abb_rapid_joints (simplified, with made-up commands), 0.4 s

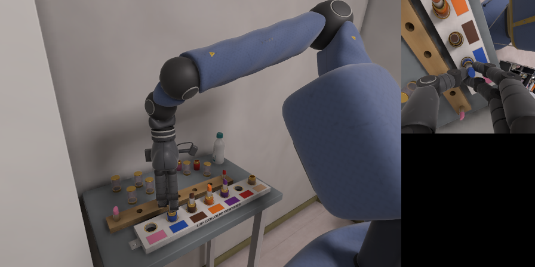R joints 141 11 -102 119 -58 49 43, 457 129 74, -13 -1 -99, -95 29 12, 0, tips 0 -11 175, 15 17 178, -15 0 174. Torso joints 317. Base. Camera -24 258 469, 85 -39 -37, -41 -91 2
MoveAbsJ [141.0,11.1,-101.9,118.9,-57.6,49.1,43.3], v10, fine, tool0;
g_MoveTo 0.0;
Set_thumb [0.0,-11.3,174.7];
Set_index [15.2,17.0,178.2];
Set_middle [-15.2,0.1,173.5];
Set_torso [316.7];
Set_base [0.0,0.0,0.0];

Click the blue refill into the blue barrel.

MoveAbsJ [140.2,11.0,-102.0,119.6,-57.4,47.8,43.8], v30, fine, tool0;
Set_thumb [0.0,4.2,167.2];
Set_index [15.2,-6.0,168.2];
Set_middle [-15.2,-5.7,170.7];
Set_base [-0.2,0.0,0.0];
